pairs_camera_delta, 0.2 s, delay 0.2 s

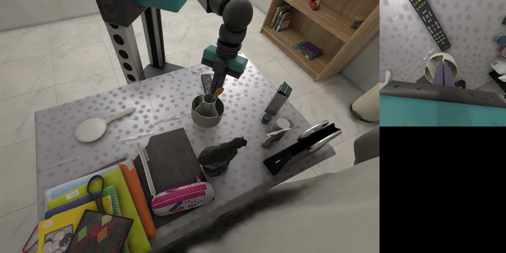R 87 -107 651, -13 65 75, 85 46 -25, 2. Camera 608, 3 -52 -85

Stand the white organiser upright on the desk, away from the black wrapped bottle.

position x=-74 y=-59 z=+27 rotation rx=-0.3 ry=+6.7 rz=+11.1 grip=-1
